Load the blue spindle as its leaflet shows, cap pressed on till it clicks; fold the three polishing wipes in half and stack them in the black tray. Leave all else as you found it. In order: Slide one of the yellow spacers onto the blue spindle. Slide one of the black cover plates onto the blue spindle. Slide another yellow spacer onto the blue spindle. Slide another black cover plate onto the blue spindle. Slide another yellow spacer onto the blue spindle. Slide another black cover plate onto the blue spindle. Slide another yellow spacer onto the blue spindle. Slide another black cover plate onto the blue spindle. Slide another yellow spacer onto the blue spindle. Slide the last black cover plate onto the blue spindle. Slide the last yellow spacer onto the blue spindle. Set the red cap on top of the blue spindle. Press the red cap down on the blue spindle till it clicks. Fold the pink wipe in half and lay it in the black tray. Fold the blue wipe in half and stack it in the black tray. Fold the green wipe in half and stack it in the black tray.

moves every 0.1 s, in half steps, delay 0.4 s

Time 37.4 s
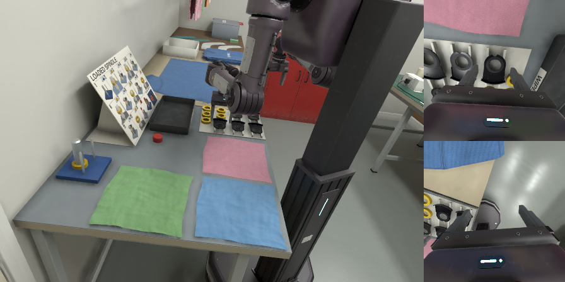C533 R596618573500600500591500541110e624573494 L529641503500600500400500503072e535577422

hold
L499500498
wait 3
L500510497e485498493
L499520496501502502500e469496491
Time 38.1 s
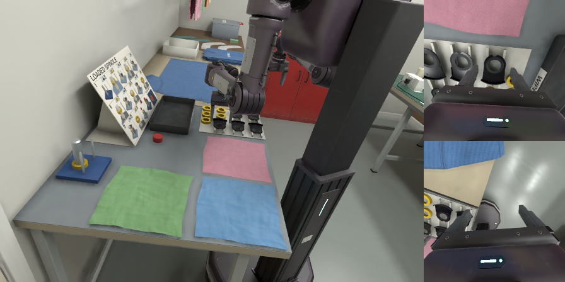C533 R596618573500600500591500541110e624573494 L529642503500600500400500503072e536577423

L498526494
L498528497
L499528498
L500522500
L502512499
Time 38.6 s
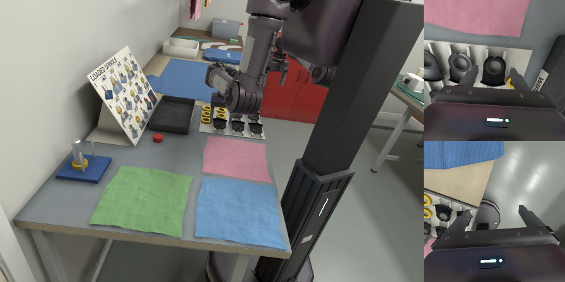C533 R596618573500600500591500541110e624573494 L529644503500600500400500504072e532576422

hold
hold
L500498497500500500460
L500500497500500500460
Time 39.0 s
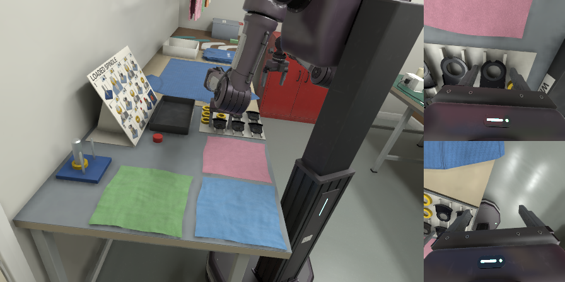C533 R596618573500600500591500541110e624573494 L528650503499600500400499504072e525575421

L502500499500500500460
hold
hold
L502498499502500499460
L502498499502500499490
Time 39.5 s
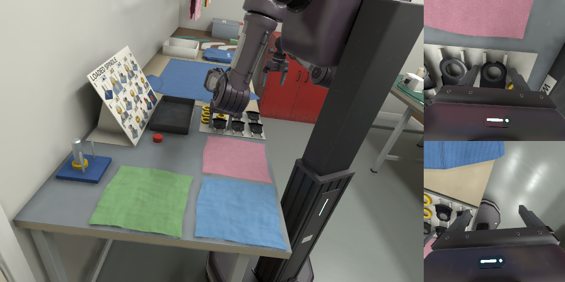C533 R596618573500600500591500541110e624573494 L528651503500600500400500504072e524575421

L500498497500500500490
L500498497500500500490
hold
hold
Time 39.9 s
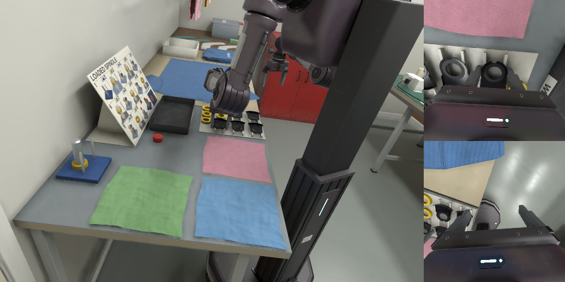C533 R596618573500600500591500541110e624573494 L528651503500600500400500504057e524575421

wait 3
L500484500
L500468500
L496456498500494500500
L486454495498488501500
L475466493498478501500
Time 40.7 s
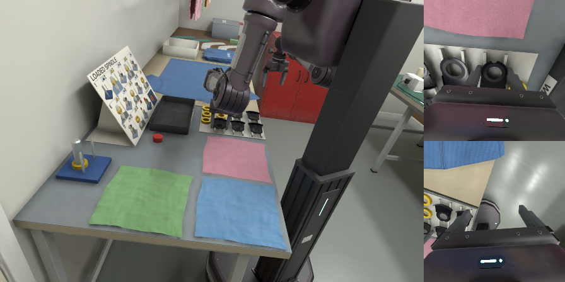C533 R596618573500600500591500541110e624573494 L528650503500600500400500504057e524575421

L467482492500470500500
L460490492500466500500
L457494492500464500500
L457496492500464500500
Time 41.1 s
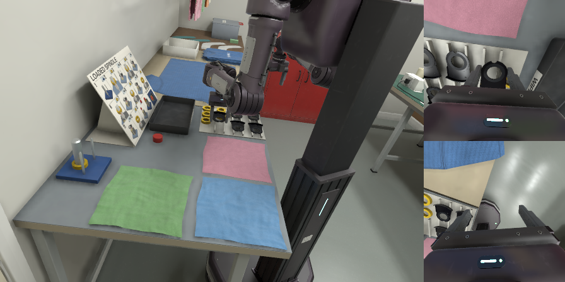C533 R596618573500600500591500541110e624573494 L526641503500600500400500497057e535577422

L460496492500464500500
L460496492501464502500
L460494492500464503500
L457494492498462501500
